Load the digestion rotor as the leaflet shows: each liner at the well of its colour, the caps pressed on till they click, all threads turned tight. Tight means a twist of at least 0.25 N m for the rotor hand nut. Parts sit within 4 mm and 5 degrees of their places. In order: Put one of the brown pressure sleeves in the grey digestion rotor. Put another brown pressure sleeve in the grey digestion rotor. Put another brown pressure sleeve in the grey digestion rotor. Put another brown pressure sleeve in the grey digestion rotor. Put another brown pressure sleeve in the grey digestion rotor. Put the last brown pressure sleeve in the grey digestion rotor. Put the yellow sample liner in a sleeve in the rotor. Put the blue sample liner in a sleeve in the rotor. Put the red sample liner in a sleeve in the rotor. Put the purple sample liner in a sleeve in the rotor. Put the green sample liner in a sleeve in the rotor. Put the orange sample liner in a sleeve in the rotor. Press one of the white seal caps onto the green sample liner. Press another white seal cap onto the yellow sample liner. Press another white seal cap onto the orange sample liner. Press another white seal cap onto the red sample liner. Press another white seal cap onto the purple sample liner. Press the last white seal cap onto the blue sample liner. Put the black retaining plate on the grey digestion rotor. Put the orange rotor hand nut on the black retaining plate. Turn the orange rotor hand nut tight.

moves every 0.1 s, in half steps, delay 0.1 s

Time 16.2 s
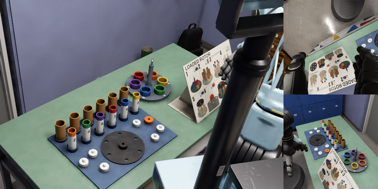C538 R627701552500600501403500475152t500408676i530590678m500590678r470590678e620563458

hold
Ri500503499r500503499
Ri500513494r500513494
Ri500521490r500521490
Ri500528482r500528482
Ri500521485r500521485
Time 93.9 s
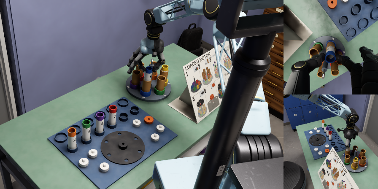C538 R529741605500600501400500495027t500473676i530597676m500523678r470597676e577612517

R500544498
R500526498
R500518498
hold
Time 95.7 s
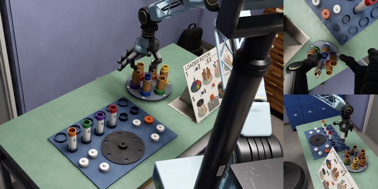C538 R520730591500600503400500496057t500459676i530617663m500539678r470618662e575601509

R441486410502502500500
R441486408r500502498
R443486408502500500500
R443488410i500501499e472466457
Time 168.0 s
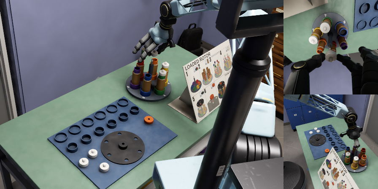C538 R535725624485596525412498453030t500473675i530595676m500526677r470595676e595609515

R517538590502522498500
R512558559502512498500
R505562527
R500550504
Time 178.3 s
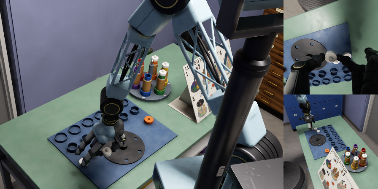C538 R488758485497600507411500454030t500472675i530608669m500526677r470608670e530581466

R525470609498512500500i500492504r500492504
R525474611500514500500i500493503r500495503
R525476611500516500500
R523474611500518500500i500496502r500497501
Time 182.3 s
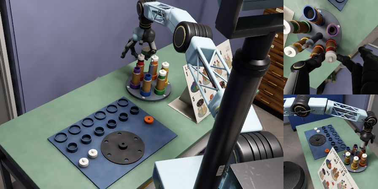C538 R520743638500600505402499521030t500472675i530594677m500526677r470595677e559651528

R500520500
R500526500
R500526500
R502526498
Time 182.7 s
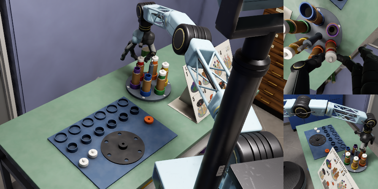C538 R520746638500600505402499521030t500472675i530594677m500526677r470595677e558654528

R500532500
hold
hold
R500516498
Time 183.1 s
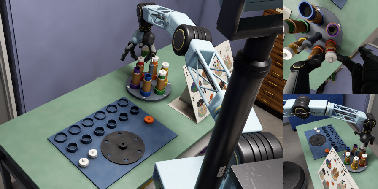C538 R520747638500600506402499521030t500473674i530594677m500526677r470595677e558654528

R500502498
R500492498
R500484498
R502484500
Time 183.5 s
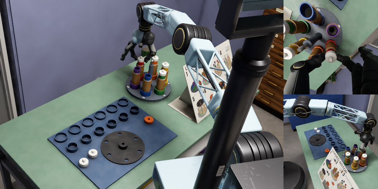C538 R520746638500600505402499521030t500472674i530594677m500526677r470595677e558653528

hold
R500498500
hold
hold
hold
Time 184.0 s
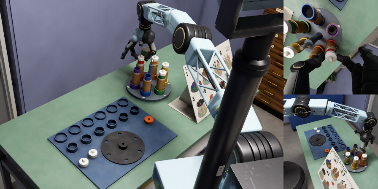C538 R520744638500600505402499521030t500472674i530594677m500526677r470595677e558653528

R500506500t500519494m500470488
R500512498t500507498m500489497
R500510498t500499500m500500501
R500500500m500501500
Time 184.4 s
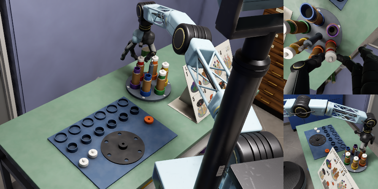C538 R520746638500600505402499521031t500471675i530594677m500526678r470595677e558653528

R502484500t500499500
R500468500m500500499
R500442496500498500500t500497499m500502499
R497424490t500493500i500510495m500507500r500510495
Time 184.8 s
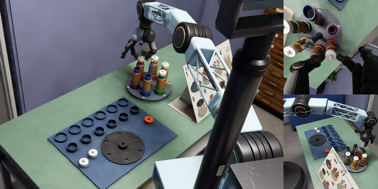C538 R520742638500600505402499521034t500470675i530594677m500528678r470595677e559652528

R493418473500492500500t500489500i500519490m500511500r500517491e514420485
R484426454498488500500t500487501i500524486m500513500r500517490e518404476
R480444436498482500500i500516489m500510500r500515490
R474470421498474500500i500511492r500510492
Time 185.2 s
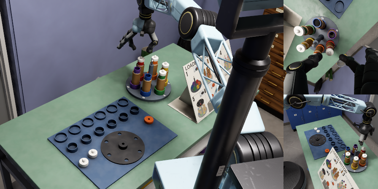C538 R518726631500600505401499515056t500460675i530614666m500539678r470611668e561636524

R470492413498470500500i500508493r500511491
R470504413498466500500r500508493
R470510413498462500500r500506495
R472514415498460500500i500502498
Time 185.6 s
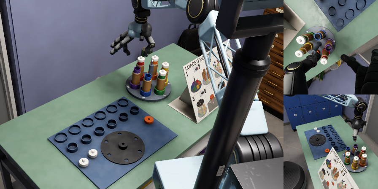C538 R512725613499600505400500491064t500456676i530623658m500543678r470622659e564616516

R472514417496462500500
R472514417496462500500
R472514417498462500500
R472514417498462500500
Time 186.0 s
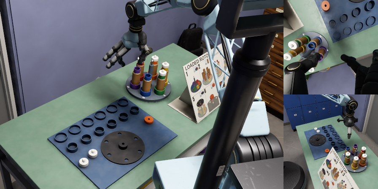C538 R506728595499600503407500463064t500455676i530624657m500543678r470624657e565605510

R472514417498462500500
R472514417498462500500
R472514417498462500500
R472514415498462500500
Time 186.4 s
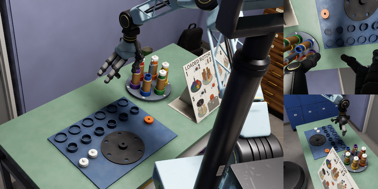C538 R500731578498600503421500439064t500455676i530624657m500543678r470624657e566598505

R472516417498462500500
R470514417498462500500
R470514417498462500500
R470514417498462498500
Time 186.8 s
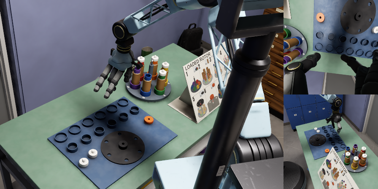C538 R494734560498600502441500419064t500455676i530624657m500543678r470624657e565594501

R472514417498462498500
R470514417498460500500
R472516417498462500500
R472516417498462500500
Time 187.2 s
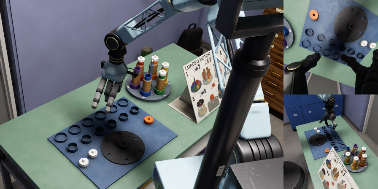C538 R488737542499600501467501406064t500455676i530624657m500543678r470624657e563591498

R470514415498462500500
R472514415500462498500
R472514415500462498500
R468514412498462500500
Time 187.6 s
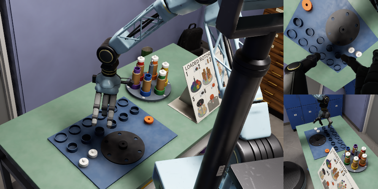C538 R482741525499600501494501400064t500455676i530625657m500543678r470624657e559589495

R469518410498464500500
R467524404500466500500
R467536404500472500500
R472558419500480500500
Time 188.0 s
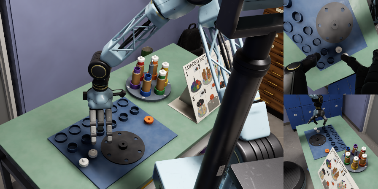C538 R476745505499600501520501402064t500455676i530625657m500543678r470624657e552589492

R482574442500486500500
R491574471
R497562490
R502542498
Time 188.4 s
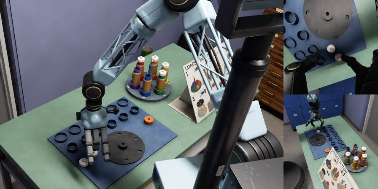C538 R472760495500600501528501404064t500455676i530625657m500543678r470624657e540595491

R500526500
R502516500500500500500
R500508500
R500502500
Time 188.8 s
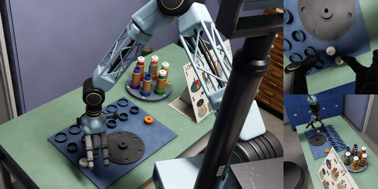C538 R472765495500600501528501404064t500455676i530625657m500543678r470624657e536599493

R500500500
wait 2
R500510500t500503500m500498500
R500522502498500500500t500505500m500495500
R500536502
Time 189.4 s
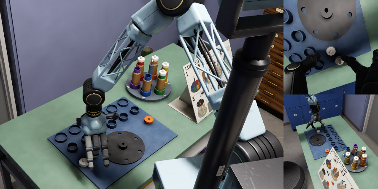C538 R472766495500600501528501404064t500456676i530625657m500543678r470624657e535600493

R500544502t500505500m500496500
R500538500t500505500m500496500
R502528498t500505500m500496500
R502516500t500505500m500496500
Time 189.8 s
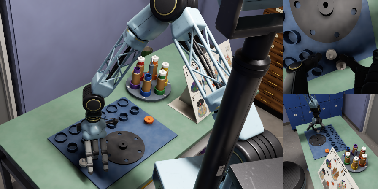C538 R472774495500600500528500404054t500461676i530625657m500538678r470624657e532606495

R502512500t500505500m500496500
Rt500505500m500496500
Rt500505500m500496500
Rt500505500m500496500
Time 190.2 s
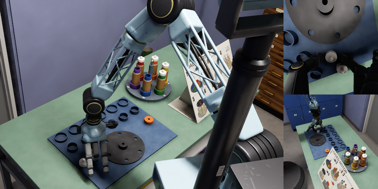C538 R472777495500600500528500404044t500466676i530625657m500533678r470624657e530608496

Rt500504500m500496500
Rt500504500m500496500
R500500500t500504500m500496500
R500498500t500503499i500500501m500495499
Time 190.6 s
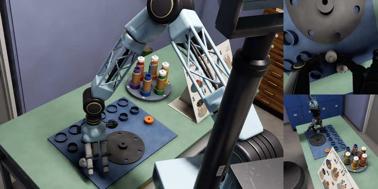C538 R472777495500600500528500404035t500471676i530625657m500529678r470624657e530608496

R500486500t500513496i500495505m500479493r500495504
R500470500t500522491i500493506m500466485r500493506
R502444504t500525490i500491508m500462483r500493506
R505424511500502500500t500526490i500491507m500462483r500492506
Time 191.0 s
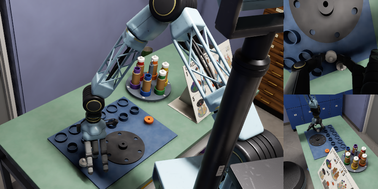C538 R472773495500600500528500404030t500473675i530620662m500527677r470620661e531606495

R513414535500506500500i500492506r500492506
R522420560498510500500i500492506r500492506
R530438583498516500500i500492505r500492505
R535456596498520500500r500492505
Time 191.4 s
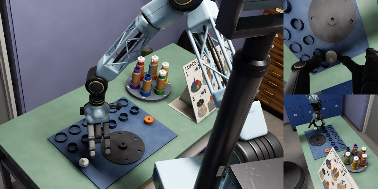C538 R475756504500600500523500403030t500473675i530611668m500527677r470611668e544596495

R534464600500524500500i500497502r500492505
R536468602500528500500i500496502r500492505
R536470602500528500500i500495503
R538470602500528498500i500497502r500497502
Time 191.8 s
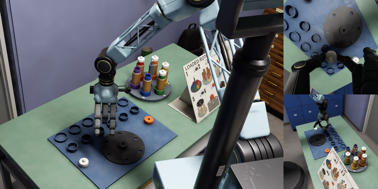C538 R482748525500600499505499400030t500473675i530605672m500527677r470602674e556594499

R536470602500528498500i500497501r500499500
R536470602500530500500
R536470602500530500500i500499500
R538470602502528500500i500497501r500498501
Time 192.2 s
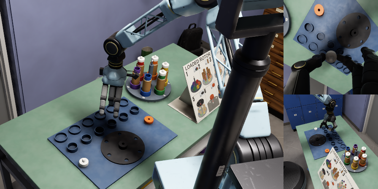C538 R490742546500600499484499401030t500473675i530600674m500527677r470599675e564596503

R536470602502528500500i500495502r500497501
R536470600500528500500
R536470602500528500500
R536470602502528500500i500498501r500498501
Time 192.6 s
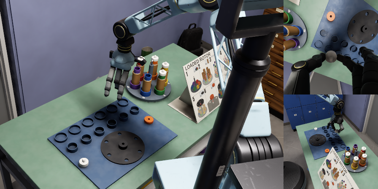C538 R498736568500600499464498407030t500473675i530596675m500527677r470596676e569599507

R536470600502528500500
R536468602502528500500
R536470602500528500500
R536470602500528498500
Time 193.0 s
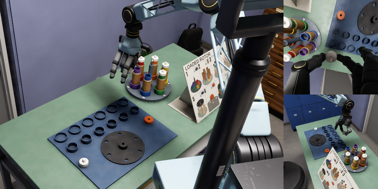C538 R505729590499600499446498416030t500473675i530595676m500527677r470595676e572605511

R536474602502526498500
R534480600502520500500
R533510592502514500500
R528540579502510500500
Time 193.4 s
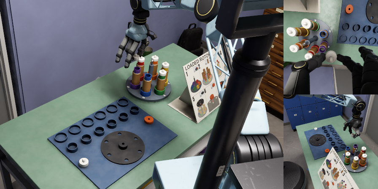C538 R512724611499600498432498427030t500473675i530595676m500527677r470595677e571616518

R515560548502506500500
R504562517
R500548500
R500532498
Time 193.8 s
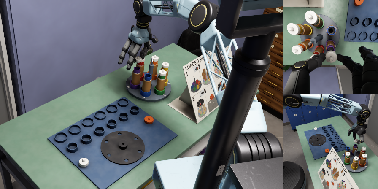C538 R515736619499600498429498429030t500473675i530595676m500527677r470595677e569630524

R500518500
R500512500
hold
hold
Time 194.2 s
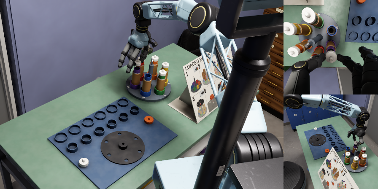C538 R515739619499600499429499429030t500473675i530595676m500527677r470595677e569632525

hold
R502506498500500498500
R504514496498500496500
R502520498
R500520500
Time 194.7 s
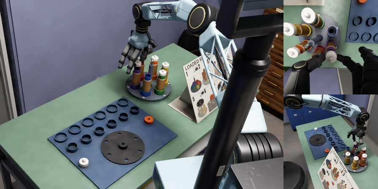C538 R516741619500600499429499429030t500473675i530595676m500527677r470595677e568633525

R500518500
R500518498
R500524498
R500528500
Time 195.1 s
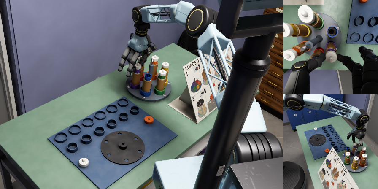C538 R516745619501600498429499429030t500473675i530595676m500527677r470595677e568635525

R500528500
R500534500
R500534498
R502530496
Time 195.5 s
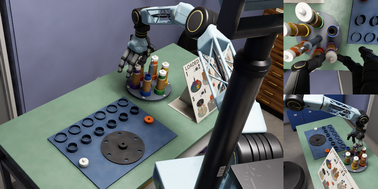C538 R516747619500600499429500429030t500474675i530595676m500527677r470595677e568636526

R502518498
R500504498
R500494498
R500486498
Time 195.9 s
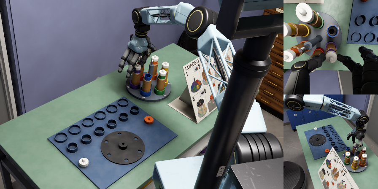C538 R516746619500600499429499429030t500474675i530595676m500527677r470595677e568636526

R502486500
hold
R500498500
hold
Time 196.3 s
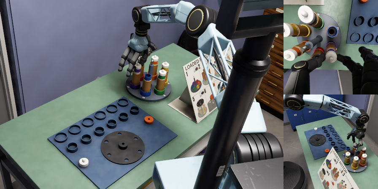C538 R516744619501600499429499429030t500474675i530595676m500527677r470595677e568635525

hold
hold
R500506500t500519493m500470489
R500512500t500507498m500489497
Rt500499500m500500501
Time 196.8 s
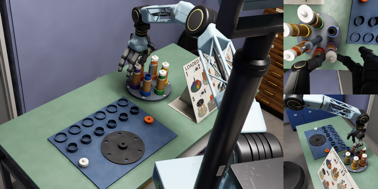C538 R516745619501600499429499429030t500473675i530595676m500527677r470595677e568635525

R500500500m500500499
R500488498t500499500m500500499
R500472498m500500499
R499444494t500497500m500502500
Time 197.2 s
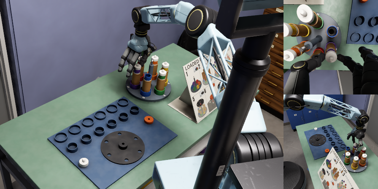C538 R516745619501600499429499429035t500471675i530595676m500529677r470595677e568635525

R496426483t500491500i500510495m500507500r500510495
R482432454t500488500i500517491m500510500r500517491e511432473
R471452425t500487501i500520488m500512501r500519489e511420465
R465478404t500490501i500516489r500516489
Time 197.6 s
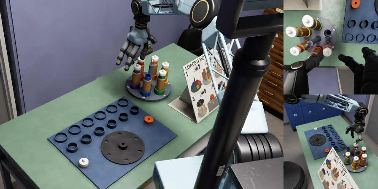C538 R513732612500600499430500429050t500463675i530606671m500536677r470606671e569624522

R462498398t500493500i500514489r500513490
R462512396i500510492r500511491
R462514398
R462512396500498500500i500504497
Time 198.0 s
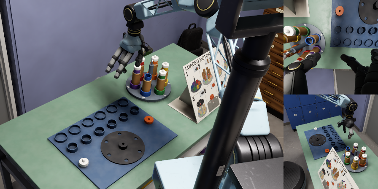C538 R506731591501600499429500429064t500455676i530622659m500542678r470622659e569609513

R460512396r500502498
R460514396
R460514398
R462512398
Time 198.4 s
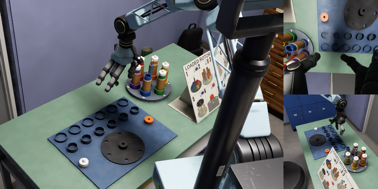C538 R497734569501600500430501429064t500455676i530625657m500542678r470624657e565599505

R462512396
R462512398498498500500
R460514398
R460514398
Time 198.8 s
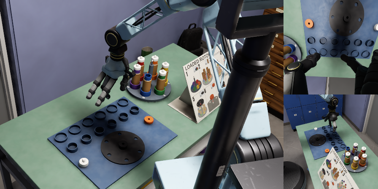C538 R489737548501600500430501428064t500455676i530625657m500542678r470624657e559592498

R462512396
R462512396
R462512396500498502500
R460512398
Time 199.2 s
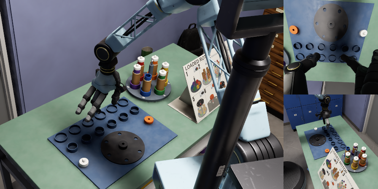C538 R481740525501600500431500428064t500455676i530625657m500542678r470624657e552587490

R460512398
R460514398
R462514398
R462518398
